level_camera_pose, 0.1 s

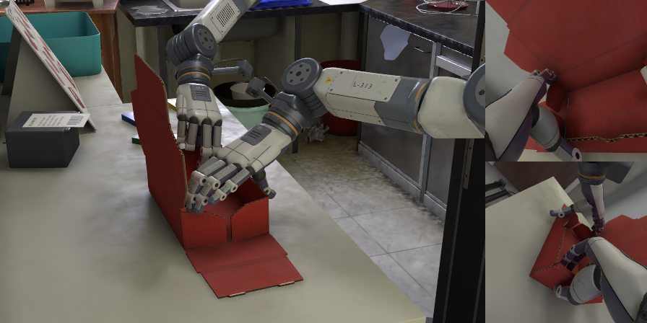R -75 486 1133, -14 96 -23, 32 -17 -93, 29, tips 14 24 125, 24 68 125, 6 68 125, -10 40 65, -21 39 58. L -23 490 970, -19 98 -11, 75 21 63, 96, tips 15 37 106, 21 -129 107, 3 -131 107, -13 -130 104, -30 -124 84. Base. Camera 1311, 0 39 92, 100 0 0
R481622533486596477532483407029t500500500i500500500m500500500r500500500l500500500 L494622493481598489575521563096t500500500i500500500m500500500r500500500l500500500 B500500500

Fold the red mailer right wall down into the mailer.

R480622533486596477534483408027t501503500 L495624493485598492575517563096t501499501m500516508l500499499
